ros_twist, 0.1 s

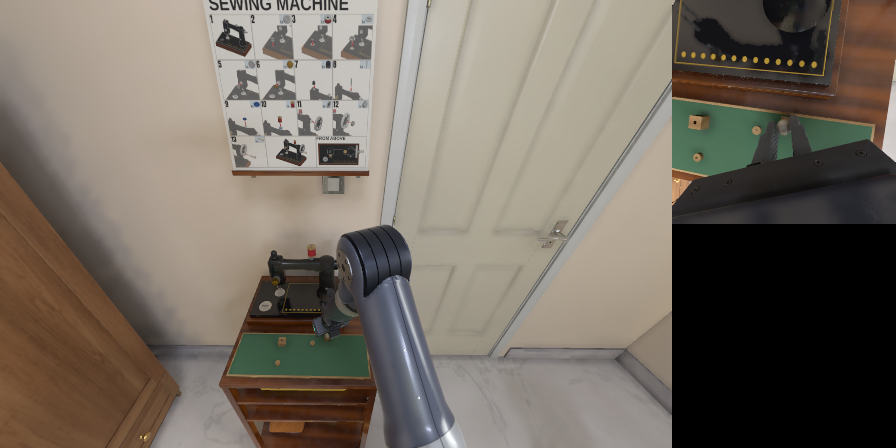R 509 186 67, 35 14 -93, 38 -92 0, 20. Base. Head 0 32. Camera 31 154 810, 85 0 -53, 0 -100 0

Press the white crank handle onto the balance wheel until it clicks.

twist: {linear: {x: 0.000, y: 0.000, z: 0.000}, angular: {x: 0.00, y: 0.00, z: 0.00}}
gripper: {position: 0.010}
cmd_vel: {linear: {x: 0.000, y: 0.000}, angular: {z: 0.00}}
head: {pan: 0.00, tilt: 0.00}
